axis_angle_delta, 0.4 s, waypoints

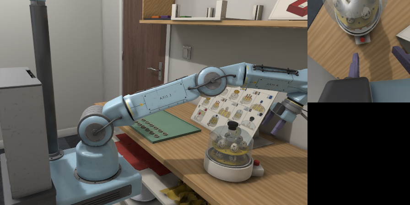R 599 -311 176, -34 24 -91, 57 82 1, 72. Base. Camera -207 -750 514, 53 80 -30, 84 -54 4

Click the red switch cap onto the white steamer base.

done
